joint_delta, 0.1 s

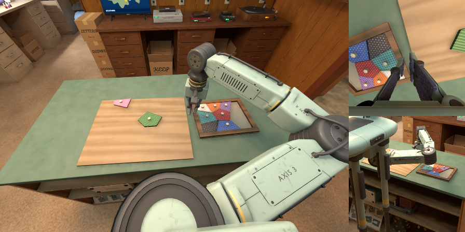R joints 77 97 -79 118 101 -96 60, 628 -126 89, 0 0 -100, 31 95 1, 12. Torso joints 619. Base. Head -5 51. Camera 232 -6 543, 63 -6 -78, -9 -100 0

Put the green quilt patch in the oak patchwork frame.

R498500500500500500502519 B500500500 E500500
